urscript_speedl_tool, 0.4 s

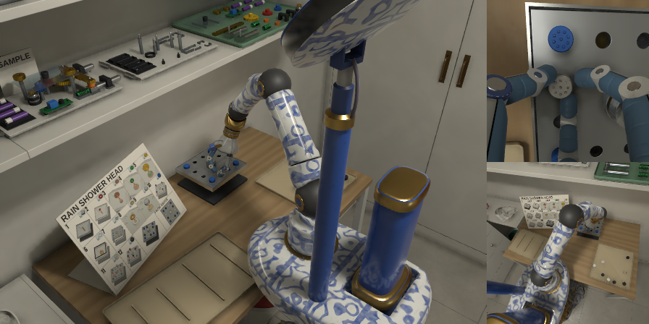R -111 1012 1341, -32 93 -19, -38 6 92, 22, tips 0 -21 147, 14 8 145, -17 11 146. Base. Camera 1118, -1 59 81, 100 2 0

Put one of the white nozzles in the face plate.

speedl(in_tool([-0.002, 0.000, 0.006, 0.00, 0.00, 0.00]), a=5)
rq_move(209)
set_thumb([0.000, -0.014, 0.003])
set_index([0.002, 0.003, 0.000])
set_middle([-0.009, 0.013, 0.002])
set_base([0.000, 0.000, 0.000])
